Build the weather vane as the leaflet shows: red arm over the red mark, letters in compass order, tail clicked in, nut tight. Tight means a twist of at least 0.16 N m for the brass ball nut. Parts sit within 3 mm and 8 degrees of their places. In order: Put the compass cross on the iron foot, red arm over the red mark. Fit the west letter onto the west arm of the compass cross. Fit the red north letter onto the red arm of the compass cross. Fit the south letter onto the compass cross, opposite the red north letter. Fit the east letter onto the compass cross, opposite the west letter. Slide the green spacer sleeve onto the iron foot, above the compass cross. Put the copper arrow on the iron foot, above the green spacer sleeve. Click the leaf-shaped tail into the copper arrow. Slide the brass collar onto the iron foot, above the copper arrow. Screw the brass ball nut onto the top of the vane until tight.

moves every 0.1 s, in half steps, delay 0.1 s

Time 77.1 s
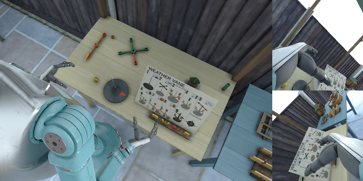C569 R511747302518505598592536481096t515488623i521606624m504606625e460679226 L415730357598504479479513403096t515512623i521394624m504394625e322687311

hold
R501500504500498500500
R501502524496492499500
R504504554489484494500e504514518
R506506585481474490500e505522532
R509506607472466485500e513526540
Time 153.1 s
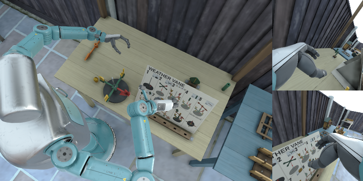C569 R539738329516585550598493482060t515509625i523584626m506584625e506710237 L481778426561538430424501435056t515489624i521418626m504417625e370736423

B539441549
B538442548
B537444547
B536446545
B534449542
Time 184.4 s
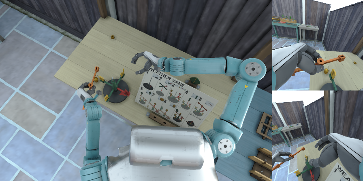C569 R501723368427566481474500597046t515516625i524577626m506577625e613680337 L438761357523565573596499470018t514472624i524439626m505439625e444771254

R561526585498510502500 L592456536500522498500e493480565
R558536582498508502500 L587462534500520500500e489476564
R549542567500506500500e506518501 L576482529500518500500e496482546
R537538549502506500500e507532505 L556502521500514500500e505492523
R522524526e507526503 L531506510e508500507
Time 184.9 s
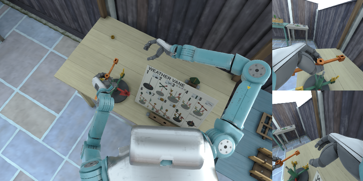C569 R516730390425564485481500598046t515516625i524577626m506577625e617681335 L461752366536565567589499454018t514472624i524439626m505439625e442766270

R508508509 L511502502
hold
Lt504474491i498515494m501513493
R500500500
hold
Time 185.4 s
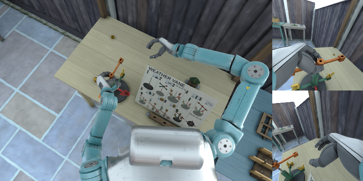C569 R519733393425564487483500598046t515516625i524577626m506577625e618685336 L465753367538565566587499451018t514472624i524440626m506439625e443766271

L500498500m498512494
L498500500498502500500
L498504500494504501500
L496508501490504502500
L496510501490504502500
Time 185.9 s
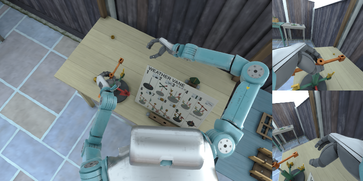C569 R519733393425564487483500599046t515516625i524577626m506577625e618685336 L465753367539566565587498450018t514472624i524440625m506439625e443766271

L498508500492502502500
hold
hold
hold
L500502500500502500500
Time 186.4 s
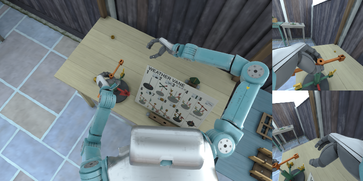C569 R519733393425564487483500598046t515516625i524577626m506577625e618685336 L464755367539570560586497449018t514472624i524440625m506439625e442765272

L500508500502502500500
L498512500502502500500
L500510500
Lt505473491
hold
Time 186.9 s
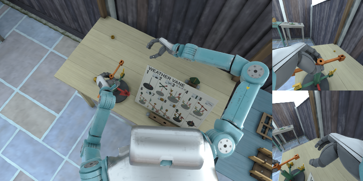C569 R519733393425564487483500598046t515516625i524577626m506577625e618685336 L464757368540569560585497447018t514472624i524440625m506439625e442766271

hold
L498500500497500497500
L496500501496500493500
L496500501494500491500
L496500501494500491500
